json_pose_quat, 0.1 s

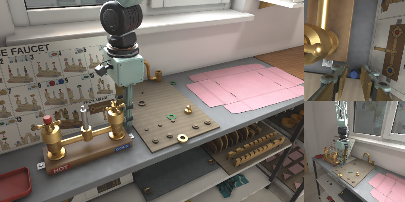R 679 383 813, -1 0 -100, 100 0 -1, 30. Camera 109 617 1303, 71 -42 -56, -48 -87 5
{"arm": {"position": [0.679, 0.383, 0.813], "rotation": [0.001, -0.708, -0.706, 0.003], "gripper": 0.030}}

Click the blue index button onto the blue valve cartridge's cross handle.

{"arm": {"position": [0.680, 0.383, 0.807], "rotation": [0.001, -0.708, -0.706, 0.000]}}
